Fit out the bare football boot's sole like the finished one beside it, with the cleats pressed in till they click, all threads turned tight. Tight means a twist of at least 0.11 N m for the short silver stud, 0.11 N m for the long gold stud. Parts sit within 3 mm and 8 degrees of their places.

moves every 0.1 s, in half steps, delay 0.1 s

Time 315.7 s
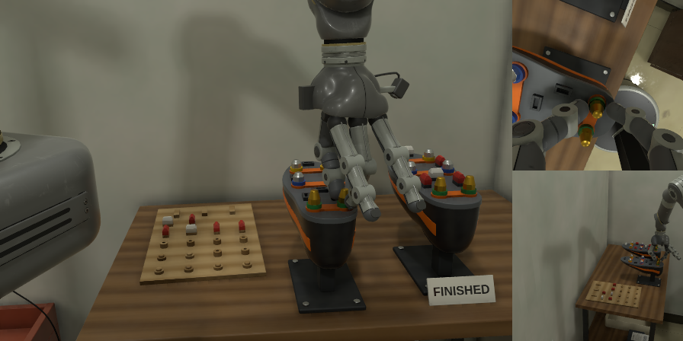C518 R530563420502600495532495405020t500477676i530624657m500521678r470622659e459428401

Rt500506500m500495500
Rt500503499m500498499
Rt500511495i500497503m500484493r500497503
Rt500520491i500493506m500471486r500493506
Rt500525487i500493506m500464480
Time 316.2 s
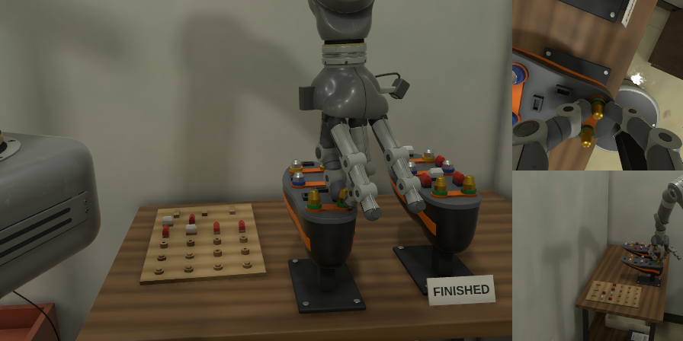C518 R530563420502600495532495405011t500482676i530622659m500516678r470622660e459428401

Ri500492506m500465481r500492506
Rt500525488i500492506r500492506
Ri500492506r500492506
Ri500492505r500492505
R499498498500506500500i500492505r500492505
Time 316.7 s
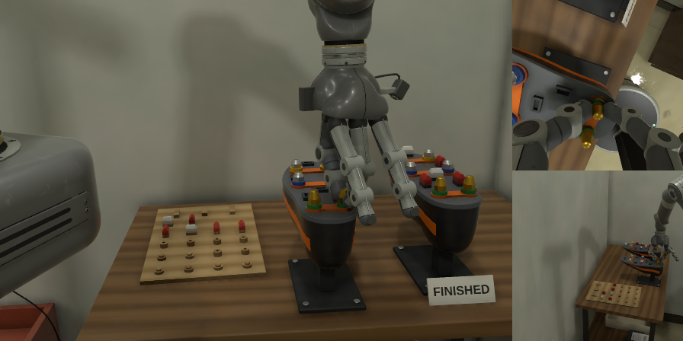C518 R530563421502600495532495405010t500482676i530611668m500516677r470611668e459428401

R499498498500524500500i500492505m500465481r500492505
R502498499500542500500i500492505r500492505
R499500498500558500500
R499500498500568500500
R499500498500568500500
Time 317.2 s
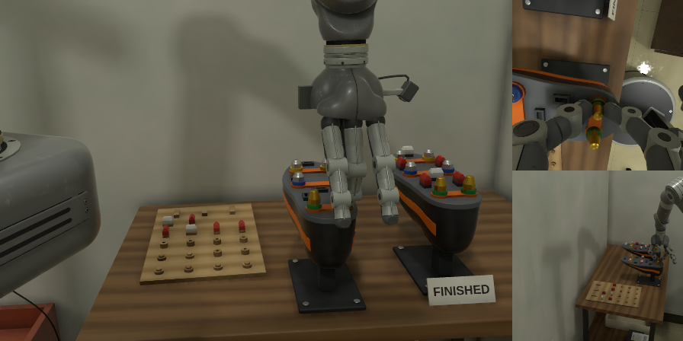C518 R530563420499600495490495401009t500482676i530600675m500514676r470600675e456431406

R500500500500564500500m500468483
R500500500500560500500
R500500500500556500500
R500502500500552500500
R500500500500548500500
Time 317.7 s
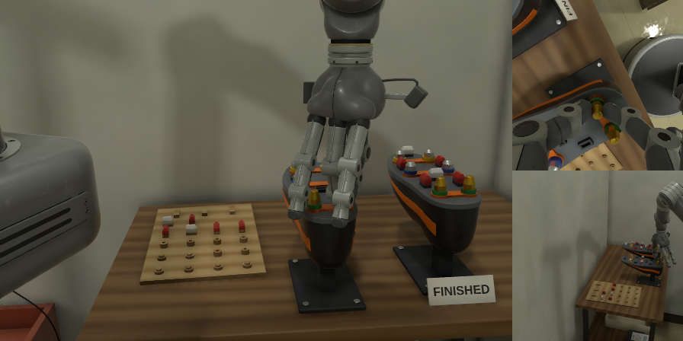C518 R530562420497600495442494419010t500482676i530599675m500515677r470599675e453437411

R500500500502546499500
R500502500502542499500
R498500501500538500500
R498500501500532500500
R500502500500518500500
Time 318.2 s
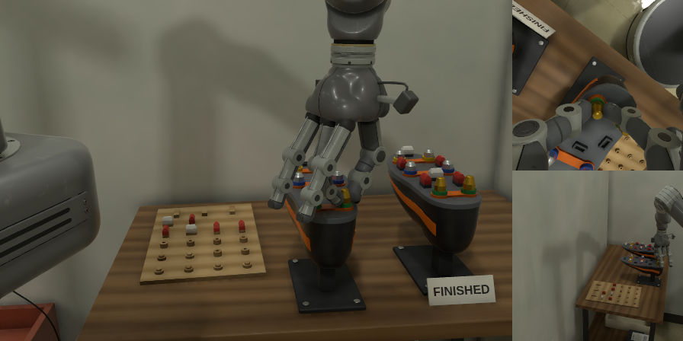C518 R530562420495600497414495450010t500482676i530599675m500515677r470599675e450440415

hold
hold
Rt500517493m500477491
Rt500504498m500494498
R500500500t500499500m500501500
Rt500498500m500502500
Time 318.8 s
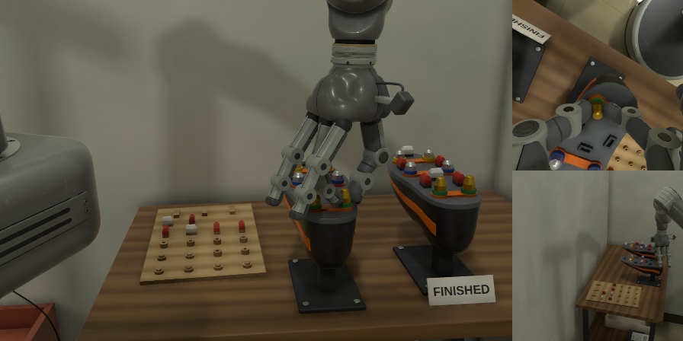C518 R530562420495600498413494452013t500480676i530599675m500516677r470599675e450440415

Rt500497500m500503500
R499500498
hold
R500500500m500499500
R500496500
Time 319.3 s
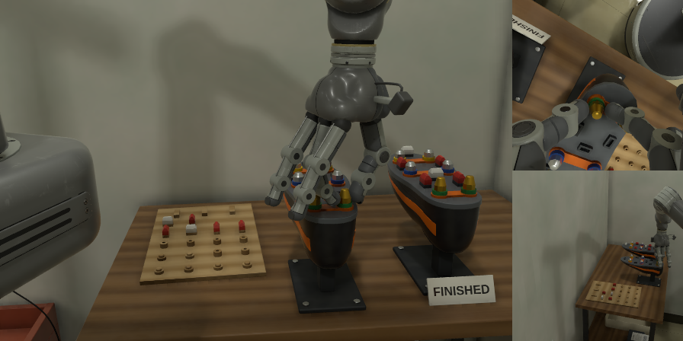C518 R530562420495600498412495452018t500477676i530599675m500519677r470599675e450440415

R500488500498500501500i500512492m500501500r500512492
R500482500498492501500i500515491r500519488
R501488502498468501500i500516490m500502501r500519487
R500496500501440502500i500514490r500513490e517474477
R502500499501416502500i500507494
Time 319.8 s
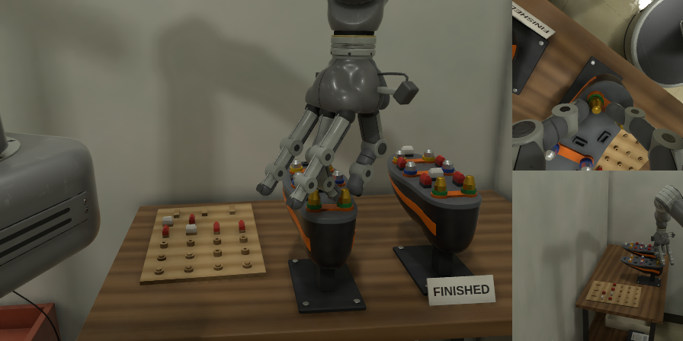C518 R530560420495600496427493432020t500477676i530617664m500520678r470618663e451437412

R502500499500400500500i500505496r500505496
R498500501500396500500i500505496
R498498501500394500500r500505496
R502498499500394500500i500504496r500504496
R500500500500400500500r500503497
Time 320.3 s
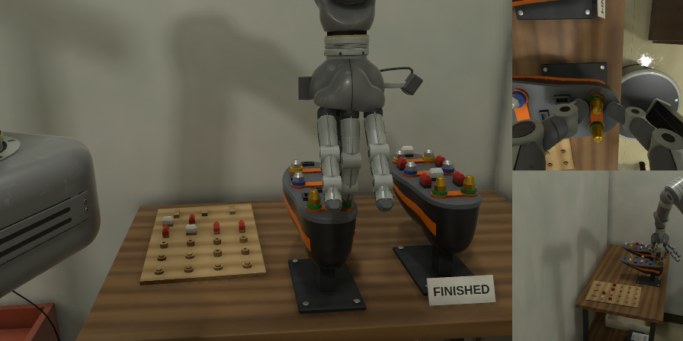C518 R530560420501600493517493402020t500477676i530623659m500521678r470623659e457428402

R498500501500418500500
R500502500502440499500
R502512499504470502500
R501518497505492504500
R499514498
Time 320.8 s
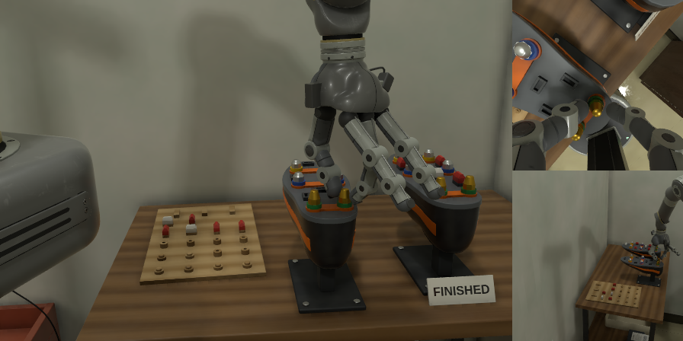C518 R530562420502600497560496420020t500477676i530624657m500521678r470624657e462425397

R499506498503502501500t500506500m500495500
hold
Rt500501500m500495500
Rt500504499m500497499
Rt500507497i500498502m500492497r500497502
Rt500509497i500495504m500492497r500495504
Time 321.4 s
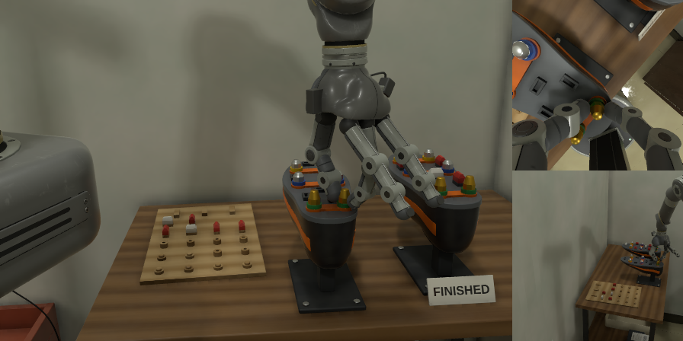C518 R530563420502600498560497420015t500479677i530624657m500517678r470624657e462425397

Rt500508497i500494505r500495505
Ri500495504m500492497
Rr500496503
R502500499500504500500i500498502r500499501
R500500500500518500500
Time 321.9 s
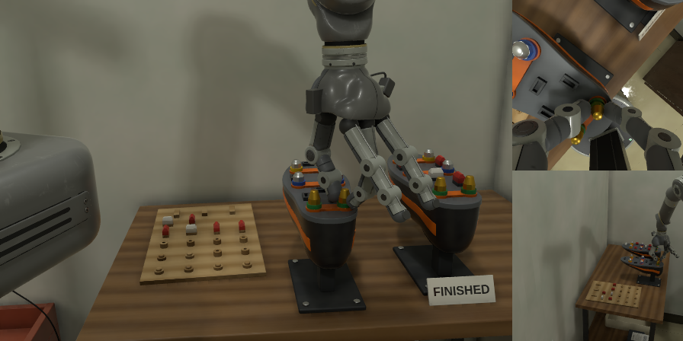C518 R530563420502600498559497420013t500480676i530618662m500517678r470617663e462425397

R500500500500534500500r500499501
R500500500500544500500t500508497i500498501m500490496r500500499
R500500500498548501500
R500500500498548501500t500509497i500497502m500488495r500499501
R502500499500546500500t500510497m500486495r500495504
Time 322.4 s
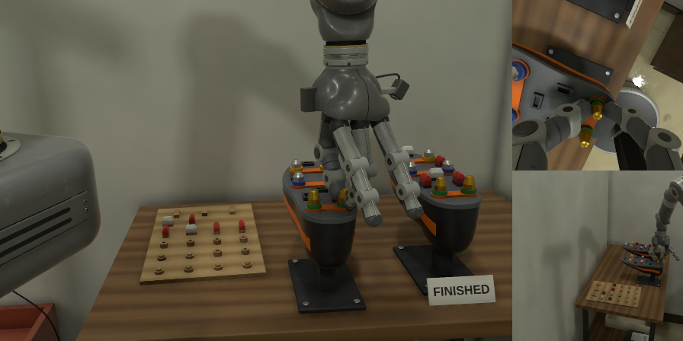C518 R530563420500600497527497404013t500480676i530615664m500517678r470618662e459428401

R502500499501540497500t500511496i500497502m500485494
R502500499499536498500i500497502m500484494r500498502
R502500499500532500500t500512495i500497502m500483493r500498501
R503500498500524500500
R502500499500514500500t500513495i500497502m500482492
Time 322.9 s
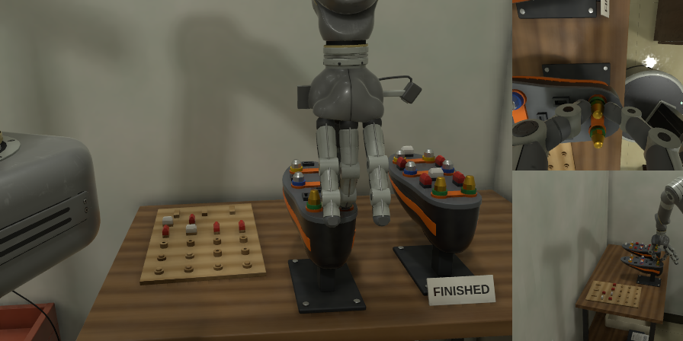C518 R530563420500600497492497400011t500481676i530612667m500516678r470613666e457430404

Rt500514495i500497502m500481492r500496502
R502500499t500515494i500497502m500479491r500496503
hold
R502500499500504500500t500516494i500497502m500477490r500497502
R502500499500516500500
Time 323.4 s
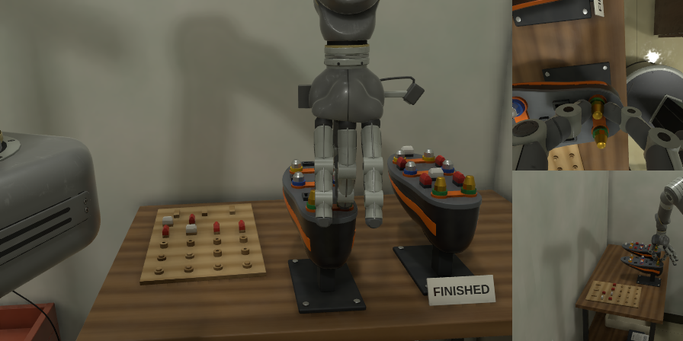C518 R530563420500600497488497401011t500481676i530608669m500516678r470609669e456430405

R502500499500530500500t500517493i500497502m500475488r500497501
R502500499500536500500t500518493i500497502m500474488r500497502
R502500499500538500500t500519492i500497502m500473487r500497502
R502500499500534500500
R500500500500526500500t500520491i500498501m500471485r500497501
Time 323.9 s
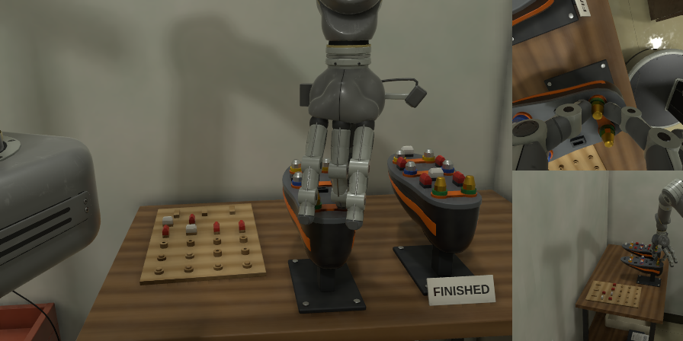C518 R530563420499600498458497409011t500482676i530604672m500516678r470604672e454433408

hold
Rt500521491i500498501m500469484r500497501
R500500500500502500500t500522490i500497501m500468483r500498501
Rt500523490i500497501m500467483r500497502
Rt500515494i500499501m500477490r500499501
Rt500504499i500502499m500494498r500501500
Rt500499500m500501500r500502499
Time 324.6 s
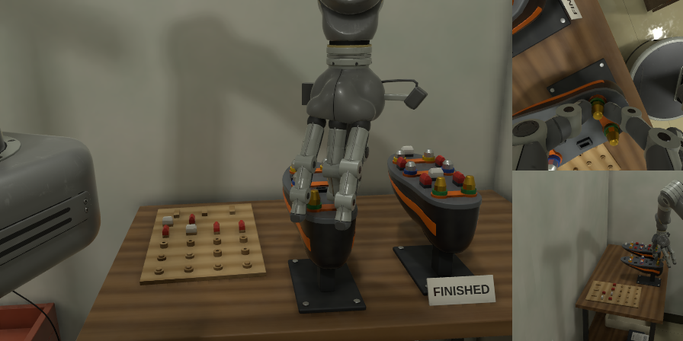C518 R530563420498600498454497412012t500481676i530601674m500516678r470600674e454433408

Rt500497500m500502500r500501499
Rt500497500m500503500
Rt500497500
hold
Ri500505498r500505498
R500496500498500501500i500512493r500513492
R500486500495500503500i500516489r500516490
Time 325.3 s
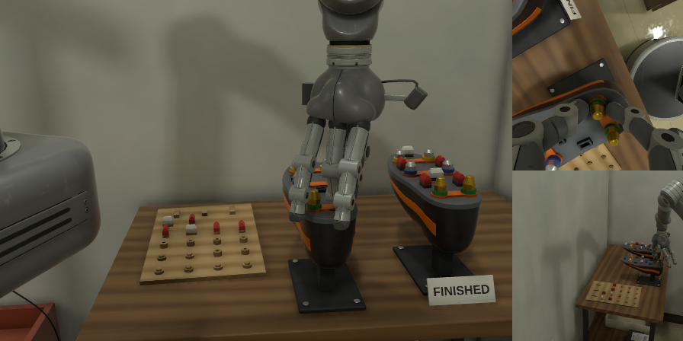C518 R530562420498600497453497412020t500477676i530607670m500520678r470606671e454434409

R500480500494494501500i500513490m500501500r500515489
R500488500496476500500i500511491r500512491
R500496500498456501500i500507494
R502500499500438500500i500505496r500505496
R502500499500426500500
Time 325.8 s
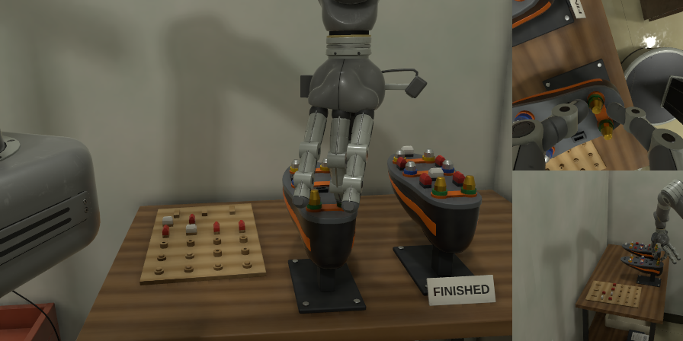C518 R530560420499600493475493403021t500477676i530622659m500521678r470623658e455431406

R500498500500420500500
R500500500500424500500
R498500501500438500500
R500502500501456502500
R500512500504478502500
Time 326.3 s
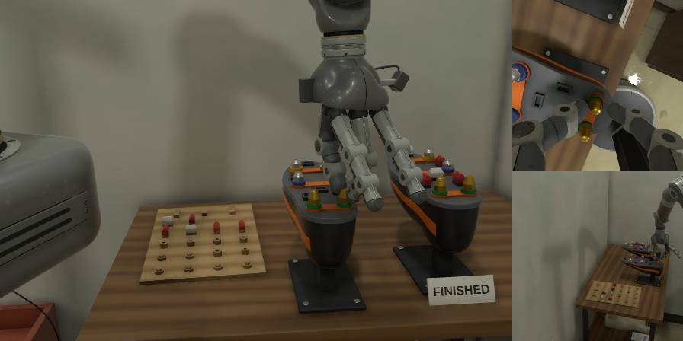C518 R530560420503600494541493409021t500477676i530624657m500521678r470624657e458426399

R502518499506494503500
R501514497
Rt500506500m500494500
hold
R500500500t500501500m500494500
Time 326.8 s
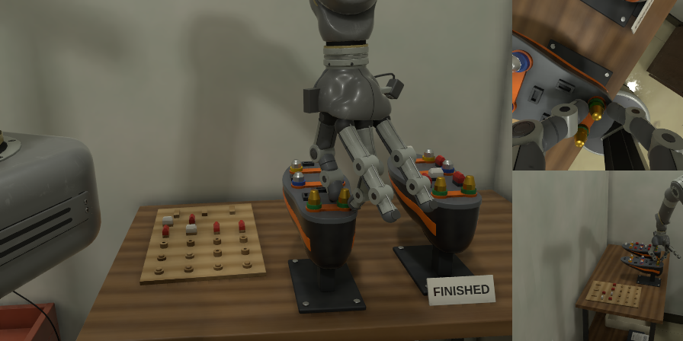C518 R530563420501600497547497412017t500479676i530624657m500519678r470624657e461426399

Rt500503499m500497499
Rt500507497i500497502m500491496r500497502
Rt500508497i500495504r500496503
Ri500495504r500495504
Rt500508498i500496503m500491497r500495504
Rt500509497i500496504m500490496r500495504
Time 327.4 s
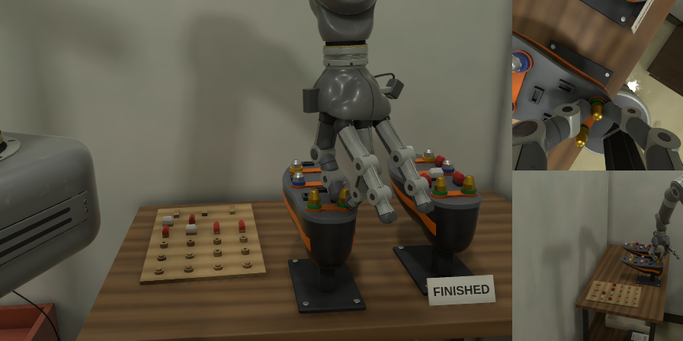C518 R530563420501600497547497412013t500480676i530619661m500516678r470619661e461426399

Ri500496503m500488496r500495504
Rt500510496i500495504m500487495r500496503
R500500500500504500500m500486494r500496503
R500500500500518500500t500511496i500496502m500485494r500497502
R499500498500532500500t500512496i500497502m500484494r500497502
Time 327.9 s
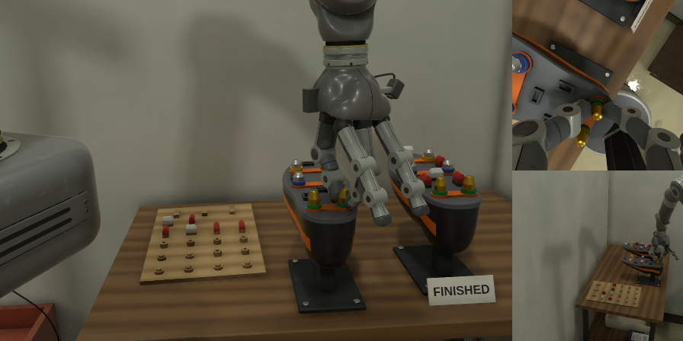C518 R530563420501600497538497408012t500481676i530612667m500516678r470613666e461427399

R500500500500540500500i500497502m500483493r500497502
R500500500500542500500t500513495i500498502m500481492r500497502e493506508
R499500498500538500500
R499500498500528500500t500515494i500497502m500479491r500497502
R497500499500514500500t500516494m500478490r500497502
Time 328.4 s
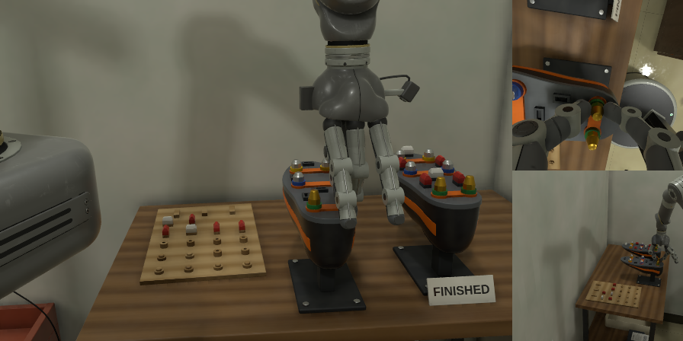C518 R531563420500600497508497400012t500481676i530610669m500516678r470609668e459428402

R497500499
Rt500517493i500497501m500476489r500497502
Ri500497502m500475489r500497502
Rt500512496i500499501m500483493r500498501
Rt500503499i500501499m500496499r500501499
Rt500499500i500502499m500501500
Rt500498500m500502500r500502499
Rt500497500m500503500
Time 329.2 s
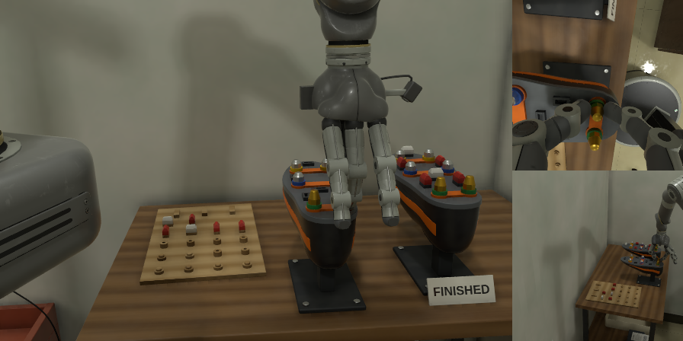C518 R530563420500600497506497400016t500479676i530608670m500518679r470607670e459428402

Rt500496499i500502499m500505499r500503498
Rt500496499i500509494r500509494
Ri500512491m500503500r500513491
R500494500t500502500i500514489m500498500r500514489
R500476500t500509498i500506495m500488497r500506495
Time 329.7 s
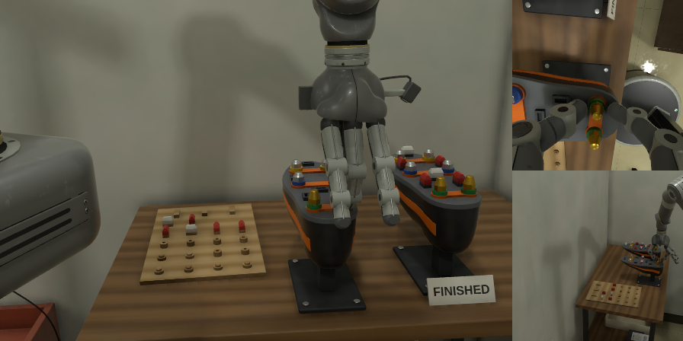C518 R530562420500600497507497400024t500475676i530620661m500522678r470620661e459428402

R494462506500496500500t500503500i500505495m500497500r500505495
R477462527500480500500t500507498i500499500m500489496r500500501
R455472554500460500500t500498501i500503498m500504502r500503498
R433484580499442498500t500498501
R420494594497432499500
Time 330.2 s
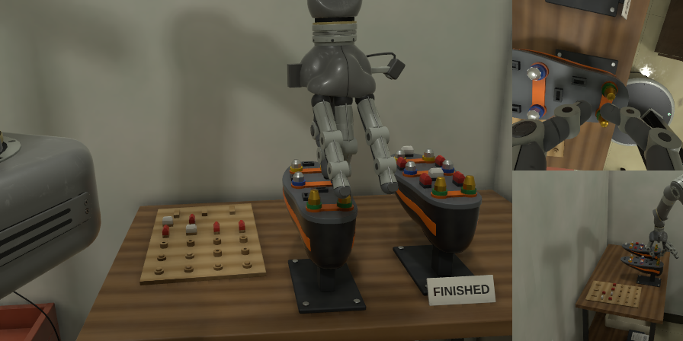C518 R523555428501600497528497404011t500481675i530624658m500515677r470624657e451423398

R415498600498426501500
R415500600501426502500m500501500
R415498600501426502500
R415498600500426500500
R413500601500426500500
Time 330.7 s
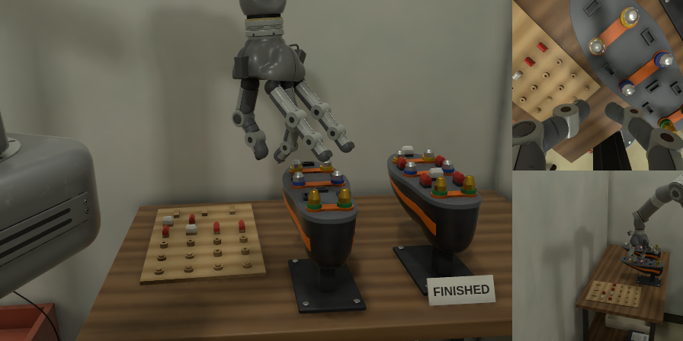C518 R500554456503600498584496445017t500479676i530625657m500519678r470625657e444425401

R416504599501428502500
R419520593501432502500
R433546580503440501500
R459586549503464501500
R485614518503486501500
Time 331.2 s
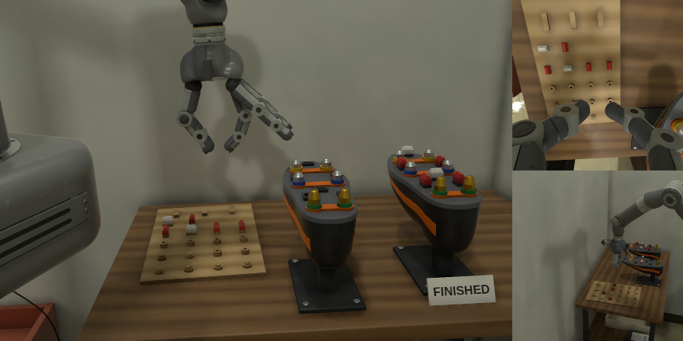C518 R478564481504600499600496507017t500479676i530625657m500519678r470625657e441435411

R499618503
R503604498
R503574498
R502546496
R502520496
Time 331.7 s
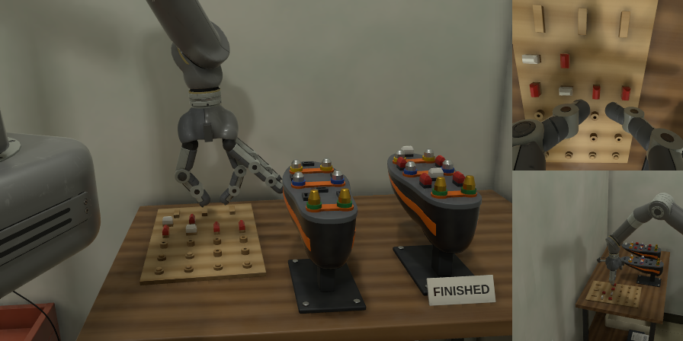C518 R478588482503600500600497509017t500479676i530625657m500519678r470625657e444448421

hold
hold
R502498499
hold
hold
R502498499
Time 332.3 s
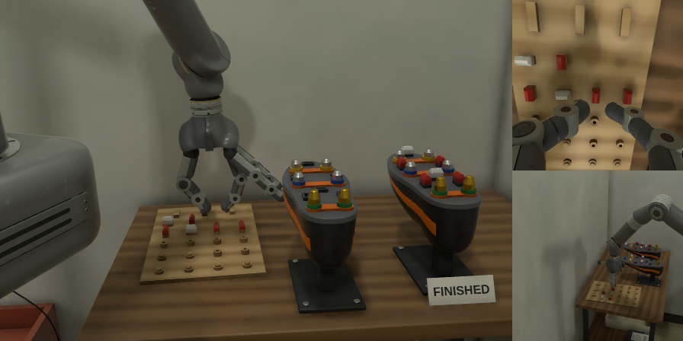C518 R478589482503600501600497508017t500479676i530625657m500519678r470625657e444448421

hold
hold
hold
R500514500
R500528500
R500538500497500499500
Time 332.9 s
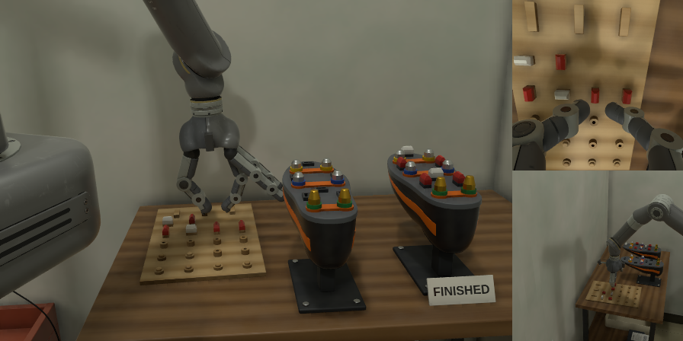C518 R478591482503600500600497508017t500479676i530625657m500519678r470625657e445450422

R499538498
R499530498
R500520500
R500510500
hold
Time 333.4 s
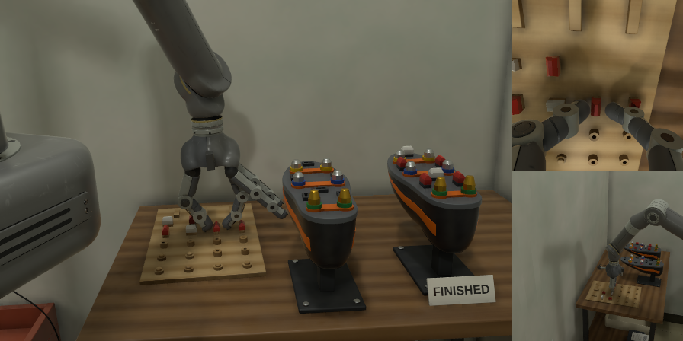C518 R478599482504600499600496508017t500479676i530625657m500519678r470625657e445455424

hold
Rt500504500m500496500
Rt500505500m500495500
Rm500495500
Rt500505500m500495500
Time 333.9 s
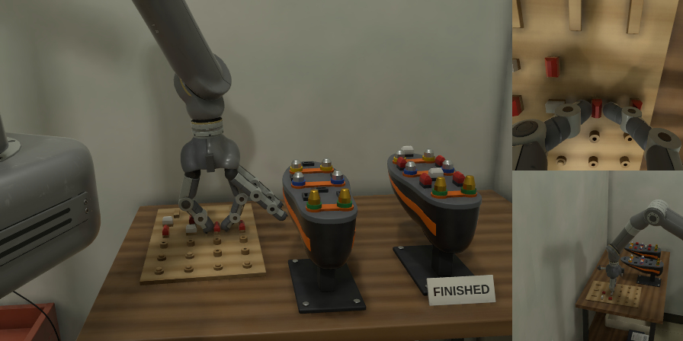C518 R478599481504600499600496508010t500482676i530625657m500515678r470625657e445455424

Rt500499500m500498500
Rt500502499i500498502m500495498r500499501
Rt500504498i500494505m500494497r500495504
Rt500505498i500493506m500493497r500493506
Ri500493506m500494498r500493506
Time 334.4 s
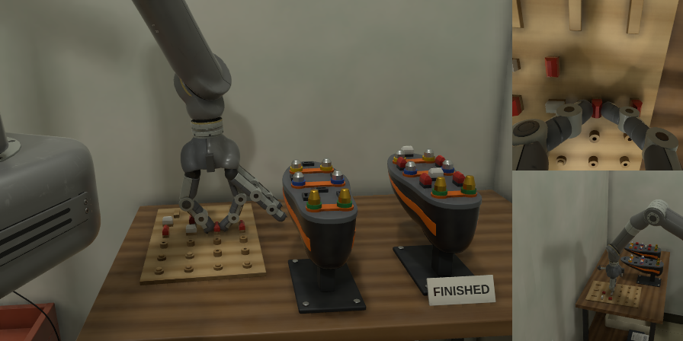C518 R478599481504600499600496508008t500482676i530619662m500514678r470620661e445455424

Ri500492506r500492506
Ri500494504
Ri500497502
Ri500496503r500495503
Ri500495503r500495503
R498500501i500496502r500495503
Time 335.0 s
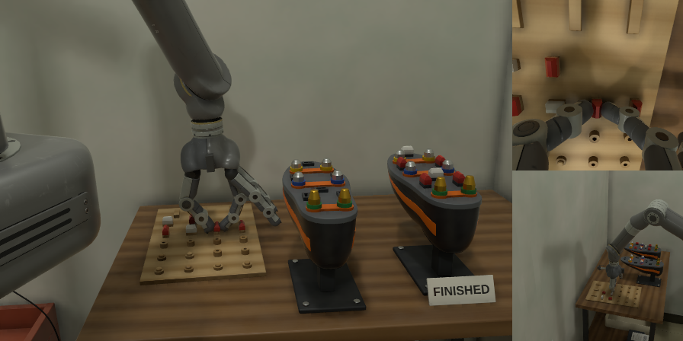C518 R478599481504600499600496508008t500483676i530611668m500514678r470611668e445455424

Ri500498501r500496503
Ri500497501r500497502
hold
hold
R500482500
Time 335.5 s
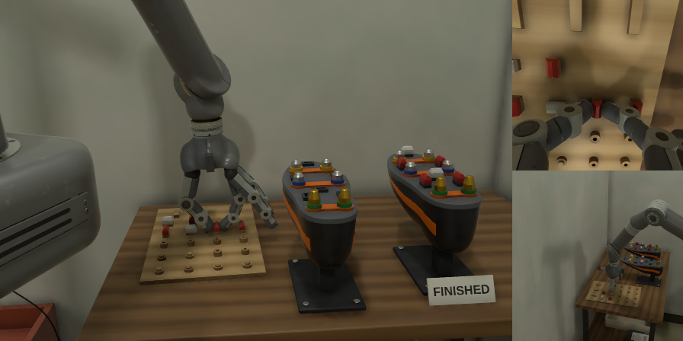C518 R478599482504600499600496508008t500483676i530605671m500514678r470605671e445455424

R500462500
R500442500
R500426500
R500404500
R500388500500502500500
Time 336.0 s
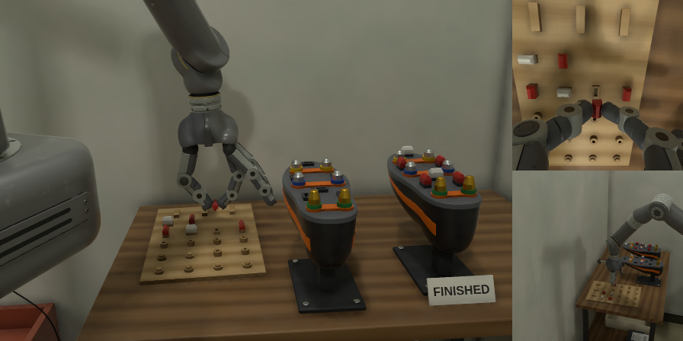C518 R478581482504600500600496508008t500483676i530605671m500514678r470605671e442444418

R502380499
R508382498
R535400484498502501500
R568424470
R593462458
